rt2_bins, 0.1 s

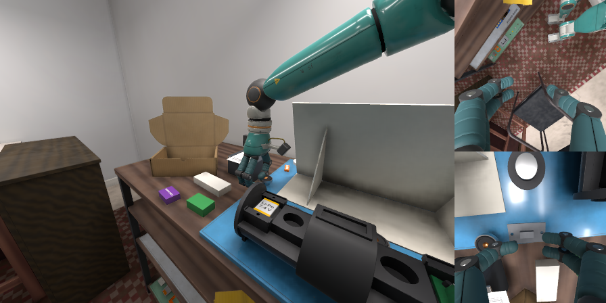R 568 -158 856, -2 1 -100, -61 79 2, 34, tips 0 -26 130, 12 25 131, -12 25 131. L 359 260 985, 0 0 -100, -99 15 0, 53, tips 0 36 146, 12 -35 146, -12 -34 147. Base. Head -9 19. Camera 200 -15 1082, 93 -15 -32, -16 -99 0

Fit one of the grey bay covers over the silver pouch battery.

0 128 128 127 128 128 128 186 128 128 128 128 128 128 128 128 128 128 128 128 128 128 128 147 128 128 128 128 128 128 128 128 128 128 128 128 128 128
